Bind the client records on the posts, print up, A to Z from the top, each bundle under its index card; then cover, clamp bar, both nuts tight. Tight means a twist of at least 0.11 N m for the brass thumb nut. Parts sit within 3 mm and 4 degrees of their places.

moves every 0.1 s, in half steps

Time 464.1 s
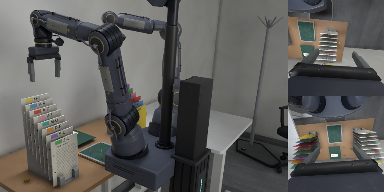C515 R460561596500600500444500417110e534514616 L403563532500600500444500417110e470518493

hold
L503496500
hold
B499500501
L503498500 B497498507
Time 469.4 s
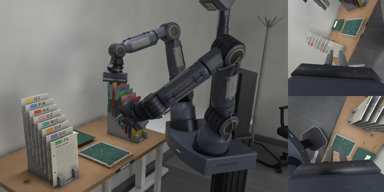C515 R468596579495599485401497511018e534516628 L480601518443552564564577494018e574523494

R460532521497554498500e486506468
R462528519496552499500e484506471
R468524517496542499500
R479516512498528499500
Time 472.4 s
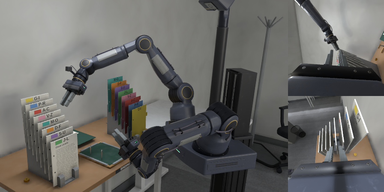C515 R408604575461571441418502556018e502533626 L470632567433442546454581536018e515609488

L501532547512494531500
L503518524507496517500
L503506510
hold
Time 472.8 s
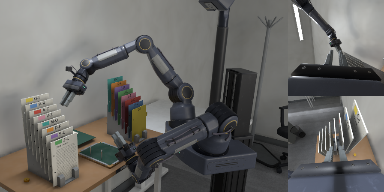C515 R408604575461571441418502557018e502532626 L470637574442429539441570540018e513622498

hold
hold
hold
L501500498
R504498498
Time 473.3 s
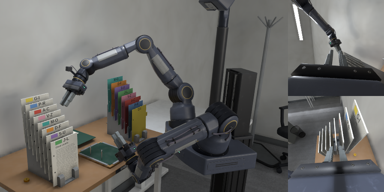C515 R408604575461571441418502557018e502532626 L470637574441429539441571540018e513622498

hold
hold
R501500498 L503498500
R497508493
R493516485
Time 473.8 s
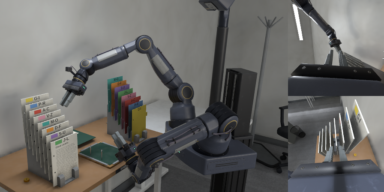C515 R407605574461571441418502557018e501533626 L470637574441429539441571540018e513622497

R487524476
R485528472
R489526477
R493516485
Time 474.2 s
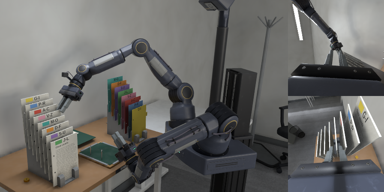C515 R405610569461571441417502556018e497537622 L470637574441429539441571540018e513622497

R499506492 L503498500
hold
R503498500
R503498500500498500482
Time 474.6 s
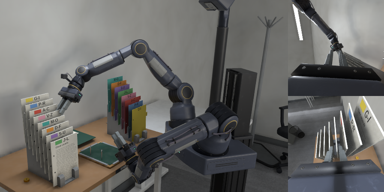C515 R404612568461571441417502556018e496538622 L470637574441429539441571540018e513622497

hold
hold
hold
hold
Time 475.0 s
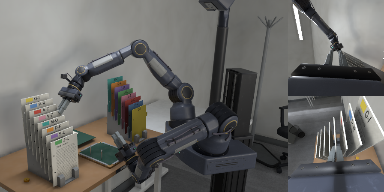C515 R404612568461571441417502556004e496538622 L470637573441429539441571540018e513622497

hold
R503496500
R503482500
R505466503
R518456523
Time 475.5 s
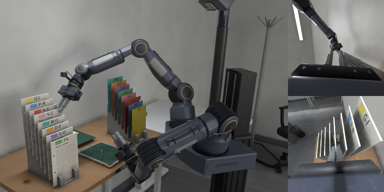C515 R404610568462571441417502556003e497537622 L470637574441429539441571540018e513622497

R534458546
R548472566
R556490579
R562496586500500500500
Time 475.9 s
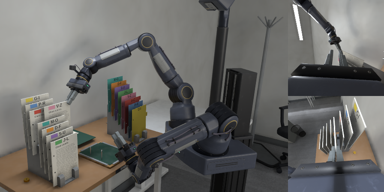C515 R411603579461571441417501556003e506529631 L470637574441429539441571540018e513622497

R562498586
R563498584500500497500
R564498580495500494500
R559496562489500485500
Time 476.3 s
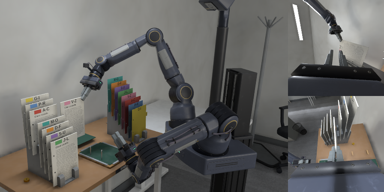C515 R426603600462570440418504556003e517524643 L470637574441429539441571540018e513622497

R550492540483498476500
R539492521479498470500
R535492510479500468500
R532492503479500468500
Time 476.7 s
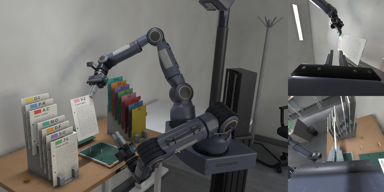C515 R434602606475568431420525554003e517524646 L470637574441429539441571540018e513622497

R531488505479500470500
R531490505479500470500
R531490505479500470500
R529490504479500470500
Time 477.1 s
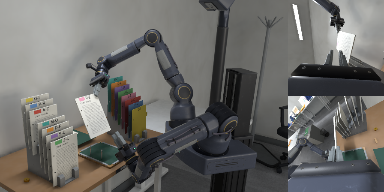C515 R441600607492560420430553547003e514526648 L470637574441429539441571540018e513622497

R528488505479500470500
R524490505482500477500
R518492503489500485500
hold
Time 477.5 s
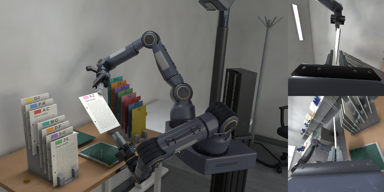C515 R445598608501550414441570540003e512528649 L470637574441429539442571540018e513622497

hold
hold
L497492505
R504498498498500499500 L489482509e490486510
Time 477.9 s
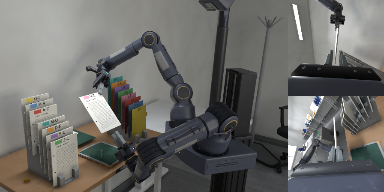C515 R446598608502550414441571540003e512528649 L469636574441429539441571540018e513622498

L482474514
L478470517
L482474514
L489482509
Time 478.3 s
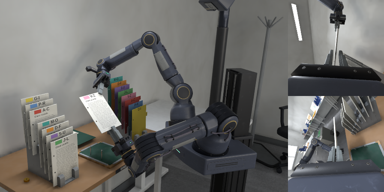C515 R446598608502550413442571539003e512529649 L465631577441429539441571540018e511618500

L495490504
hold
hold
L503498500500500500482
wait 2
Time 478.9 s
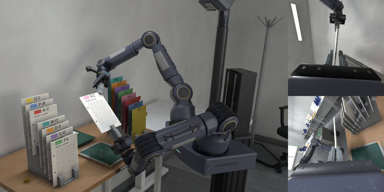C515 R446598608502550413442571539003e512529649 L464630578441429539442571540018e510617500

hold
hold
hold
R503498500500500500515
hold
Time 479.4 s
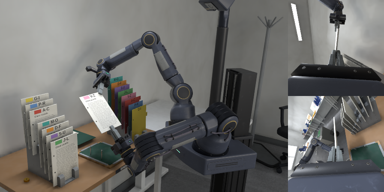C515 R446598608502550413442571540003e512529649 L464630578441429539442571540003e510617500

hold
hold
R504494505 L505500496
R503478537500500503500 L515516493498500496500
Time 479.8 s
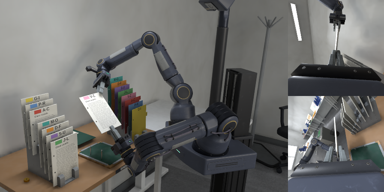C515 R446598609502550413442571539018e512529649 L464630578441430540442571539003e511617500

R504466567504500505500 L523532495494500491500
R513492551512500514500 L523538506488500482500
R521530515520498524500 L514536518481500474500
R526548491525498527500 L508532523478500469500
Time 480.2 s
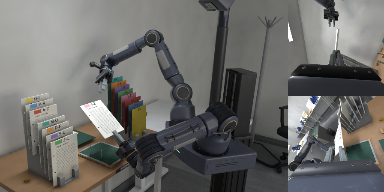C515 R448597618497557418435561545018e517526651 L467638579432442545452581533003e512617497

R525552489526498529500 L508534523478502469500
R525552489526498529500 L511536525479502470500
R524552490526498529500 L512538528479500470500
R524552490526498529500 L512540531479500468500
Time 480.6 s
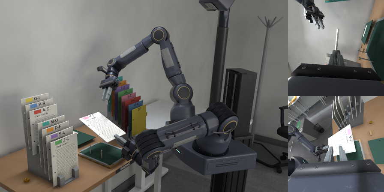C515 R452608616486568428425540552018e525522651 L469645584423464552470593520003e511613497

R524550490525498527500 L514544532479500468500
R524550490526498529500 L519554538478500469500
R523548492524498529500 L523560543479500470500
R519538494520500524500 L520552537485500477500
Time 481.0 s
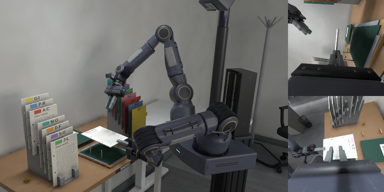C515 R457620614470576442418510556018e531520652 L472658593417496556497600502003e509611501

R512524497514500515500 L516534526489500485500
R507510497507500507500 L509516511
L503504502500500497500
hold
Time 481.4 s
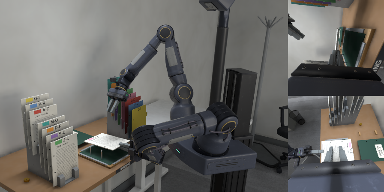C515 R458624614464577447417500556018e532520652 L474663597417505556504600497003e507612505

hold
R498476513497500500496 L497498493
R495452528496500502500 L492496487
R491432543493500503500 L492496484
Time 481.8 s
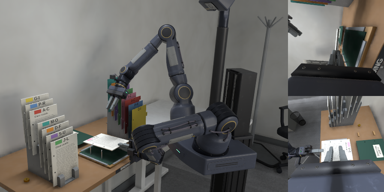C515 R458619617464576446417500556018e535520653 L473663596417506556505600497003e508611504

R491418555492500504506 L490496483
R498420565492500504500 L490498486
R509428573492500504500 L493498490
R528452581 L499500494
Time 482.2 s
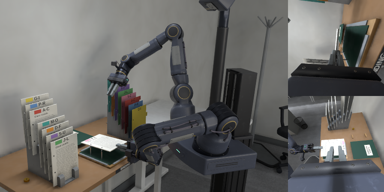C515 R457603630461572442417501556014e545518655 L471663593417506556505600497003e508609502

R543474587 L501502496
R555490588499498502500 L501504498
R559496586 L501506498
R561498587 L503508500
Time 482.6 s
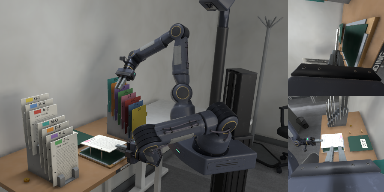C515 R467599650461570441417501556014e551518656 L471664592417506556505600497003e508610502

R562500589 L503510500
R563500587 L503508500
R562500586 L501504498
R560500585
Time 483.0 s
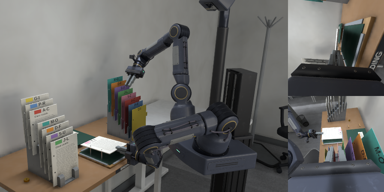C515 R480599669461570441417501556014e550518655 L471666592417506556505600497003e508611502

R558500581
R548500564
R535500544
R518500520
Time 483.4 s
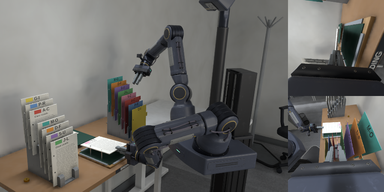C515 R490599684461571441417501556014e542519657 L471666592417506556505600497003e508611502

R507500505
hold
hold
R501512498 L503508500
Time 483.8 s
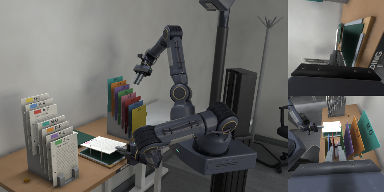C515 R491600684461571441417501556014e542519657 L471666592417506556505600497003e508611502

R501526498 L503518500
R503540500 L501528498
R503548500 L501534498
R502552501 L503530500
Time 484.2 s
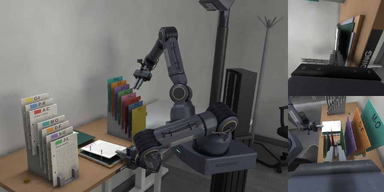C515 R490609685461571441417502556014e535522659 L471673592417505556505600497003e509616504

R502550501 L503520500
R503540500 L501508498
R502526497
R503512500502502501500
